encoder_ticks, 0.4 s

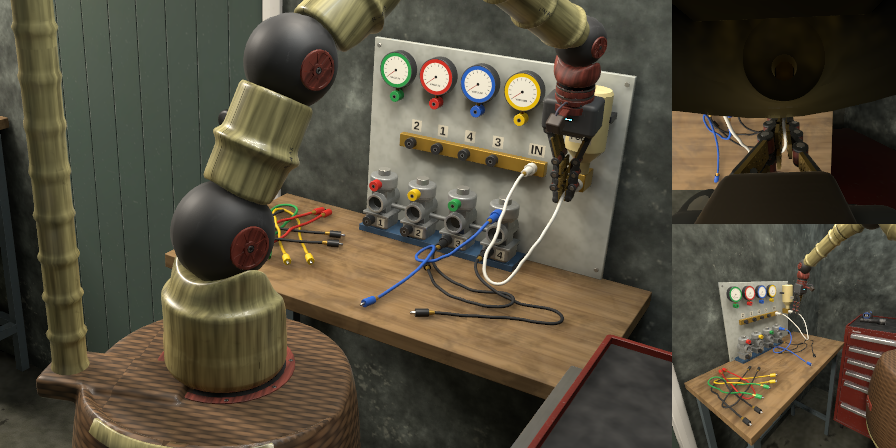R joints 41 27 19 73 6 52 -23, 580 -456 208, 18 -5 -98, -36 -93 -1, 4. Torso joints 241. Base. Camera -914 -298 746, 91 15 -39, 18 -98 3
2518,2350,2260,2883,2111,2638,1785,4,241,0,0,2048

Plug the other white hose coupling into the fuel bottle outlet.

2518,2343,2261,2886,2108,2624,1791,0,241,0,0,2048
